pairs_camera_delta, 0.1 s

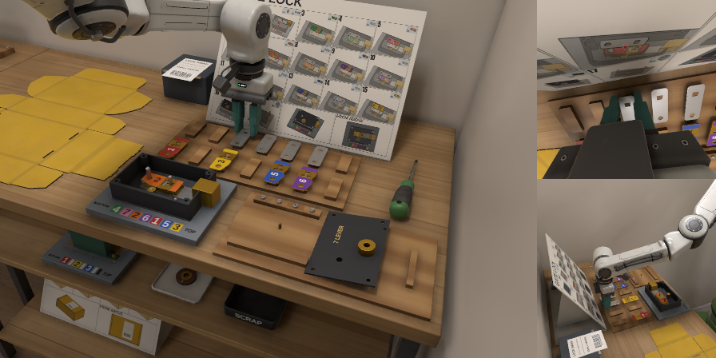R -46 -111 962, -4 80 60, 94 24 -26, 25. Base. Camera 1368, 4 -80 -60

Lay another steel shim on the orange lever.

position x=-1 y=-23 z=-21 rotation rx=-0.1 ry=+1.2 rz=+0.9 grip=-25
